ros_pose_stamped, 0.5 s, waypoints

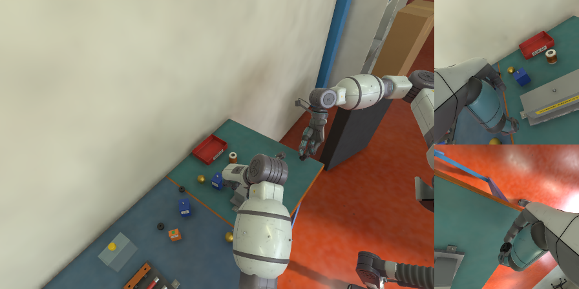R 566 -278 75, 19 90 -40, -43 -29 -86, 13, tips 22 35 153, 24 80 154, 9 56 78. L 749 30 152, 0 1 -100, -99 17 0, 48, tips 22 -11 153, 22 -104 155, 8 -54 93. Base. Camera 555 453 923, 35 -57 -74, -90 -42 -10
right_pose: {position: {x: 0.5660, y: -0.2781, z: 0.0753}, orientation: {x: -0.802, y: 0.239, z: 0.043, w: 0.546}}
right_gripper: {position: 0.0126}
right_thumb: {thumb_x: 0.0219, thumb_y: 0.0348, thumb_z: 0.1529}
right_index: {index_x: 0.0236, index_y: 0.0796, index_z: 0.1545}
right_middle: {middle_x: 0.0086, middle_y: 0.0560, middle_z: 0.0785}
left_pose: {position: {x: 0.7494, y: 0.0303, z: 0.1518}, orientation: {x: -0.646, y: 0.764, z: 0.003, w: 0.002}}
left_gripper: {position: 0.0480}
left_thumb: {thumb_x: 0.0217, thumb_y: -0.0109, thumb_z: 0.1534}
left_index: {index_x: 0.0216, index_y: -0.1041, index_z: 0.1545}
left_middle: {middle_x: 0.0085, middle_y: -0.0544, middle_z: 0.0931}
base: {forward: 0.0000, left: 0.0000, turn_left: 0.000}

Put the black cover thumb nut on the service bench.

right_pose: {position: {x: 0.5925, y: -0.2625, z: 0.0502}, orientation: {x: -0.659, y: 0.525, z: 0.226, w: 0.490}}
right_gripper: {position: 0.0000}
right_thumb: {thumb_x: 0.0239, thumb_y: 0.0473, thumb_z: 0.1501}
right_index: {index_x: 0.0252, index_y: 0.0677, index_z: 0.1516}
right_middle: {middle_x: 0.0086, middle_y: 0.0561, middle_z: 0.0784}
left_pose: {position: {x: 0.7495, y: 0.0303, z: 0.1518}, orientation: {x: -0.645, y: 0.764, z: 0.002, w: 0.002}}
left_gripper: {position: 0.0481}
left_thumb: {thumb_x: 0.0214, thumb_y: -0.0104, thumb_z: 0.1530}
left_index: {index_x: 0.0216, index_y: -0.1043, index_z: 0.1545}
left_middle: {middle_x: 0.0085, middle_y: -0.0544, middle_z: 0.0936}
base: {forward: 0.0000, left: -0.0001, turn_left: 0.000}
